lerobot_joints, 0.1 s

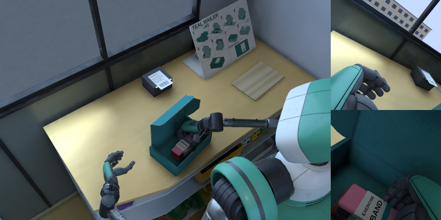R joints 45 13 -69 91 21 -64 49, 454 118 49, -6 13 -99, 91 41 0, 42, tips 14 19 125, 21 76 125, 4 76 125, -13 75 122, -27 73 109. L joints -20 35 30 97 111 -48 1, 433 401 142, 40 -86 -33, -91 -42 1, 48, tips 15 -15 124, 21 -78 126, 4 -78 125, -13 -79 122, -27 -81 110. Torso joints 300. Base. Camera -179 516 1205, 56 -26 -78, -43 -90 0
{"right_j1.pos": 44.7, "right_j2.pos": 12.5, "right_j3.pos": -68.6, "right_j4.pos": 91.3, "right_j5.pos": 21.1, "right_j6.pos": -64.2, "right_j7.pos": 49.0, "right_grip.pos": 44, "right_thumb_x.pos": 14.4, "right_thumb_y.pos": 18.7, "right_thumb_z.pos": 124.6, "right_index_x.pos": 20.8, "right_index_y.pos": 76.1, "right_index_z.pos": 125.4, "right_middle_x.pos": 3.6, "right_middle_y.pos": 75.7, "right_middle_z.pos": 124.8, "right_ring_x.pos": -12.7, "right_ring_y.pos": 75.0, "right_ring_z.pos": 122.1, "right_little_x.pos": -27.1, "right_little_y.pos": 72.9, "right_little_z.pos": 109.1, "left_j1.pos": -20.4, "left_j2.pos": 34.8, "left_j3.pos": 29.6, "left_j4.pos": 96.5, "left_j5.pos": 111.0, "left_j6.pos": -48.0, "left_j7.pos": 1.4, "left_grip.pos": 50, "left_thumb_x.pos": 14.7, "left_thumb_y.pos": -14.9, "left_thumb_z.pos": 124.4, "left_index_x.pos": 20.6, "left_index_y.pos": -77.9, "left_index_z.pos": 125.9, "left_middle_x.pos": 3.9, "left_middle_y.pos": -78.0, "left_middle_z.pos": 125.4, "left_ring_x.pos": -12.8, "left_ring_y.pos": -79.4, "left_ring_z.pos": 122.0, "left_little_x.pos": -27.4, "left_little_y.pos": -81.2, "left_little_z.pos": 109.7, "t1.pos": 300.3, "forward.pos": 0.0, "left.pos": 0.0, "turn_left.pos": 0.0}

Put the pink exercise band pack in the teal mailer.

{"right_j1.pos": 44.6, "right_j2.pos": 12.5, "right_j3.pos": -68.6, "right_j4.pos": 91.3, "right_j5.pos": 21.1, "right_j6.pos": -64.1, "right_j7.pos": 49.0, "right_grip.pos": 49, "right_thumb_x.pos": 14.4, "right_thumb_y.pos": 16.0, "right_thumb_z.pos": 124.7, "right_index_x.pos": 20.8, "right_index_y.pos": 78.8, "right_index_z.pos": 125.4, "right_middle_x.pos": 3.6, "right_middle_y.pos": 78.6, "right_middle_z.pos": 124.8, "right_ring_x.pos": -12.8, "right_ring_y.pos": 78.0, "right_ring_z.pos": 122.1, "right_little_x.pos": -27.1, "right_little_y.pos": 76.3, "right_little_z.pos": 109.1, "left_j1.pos": -20.4, "left_j2.pos": 34.8, "left_j3.pos": 29.6, "left_j4.pos": 96.5, "left_j5.pos": 111.0, "left_j6.pos": -48.0, "left_j7.pos": 1.4, "left_grip.pos": 50, "left_thumb_x.pos": 14.9, "left_thumb_y.pos": -14.7, "left_thumb_z.pos": 125.0, "left_index_x.pos": 20.6, "left_index_y.pos": -78.1, "left_index_z.pos": 125.9, "left_middle_x.pos": 3.8, "left_middle_y.pos": -77.9, "left_middle_z.pos": 125.7, "left_ring_x.pos": -12.9, "left_ring_y.pos": -79.7, "left_ring_z.pos": 121.9, "left_little_x.pos": -27.4, "left_little_y.pos": -81.3, "left_little_z.pos": 109.7, "t1.pos": 300.2, "forward.pos": 0.0, "left.pos": -0.1, "turn_left.pos": 0.0}
